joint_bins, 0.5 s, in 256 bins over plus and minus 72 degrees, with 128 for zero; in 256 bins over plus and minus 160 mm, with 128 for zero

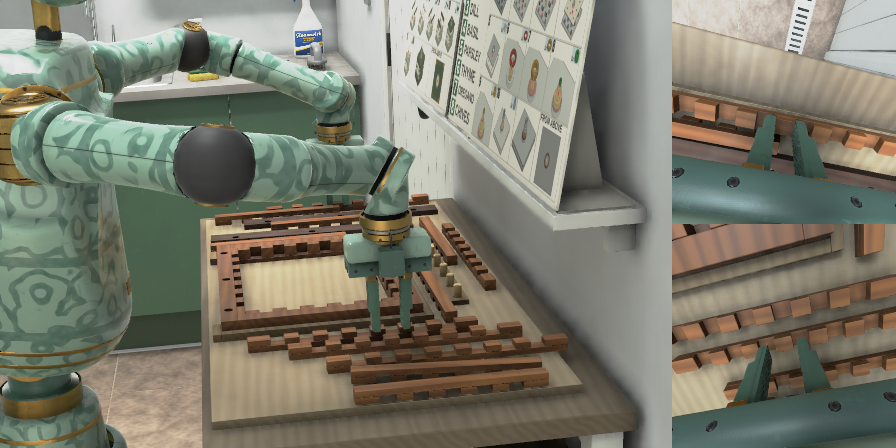R joints 100 48 -104 94 117 -91 -17, 520 -275 53, 1 1 -100, 100 0 1, 29. L joints 108 55 -123 75 125 -80 128, 537 442 36, 0 0 -100, 100 0 0, 20. Torso joints 303. Base. Camera 300 -1679 606, 10 95 -28, 99 -12 -5

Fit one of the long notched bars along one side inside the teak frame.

128 128 128 128 128 128 128 68 133 130 128 132 130 122 132 0 128 128 128 128
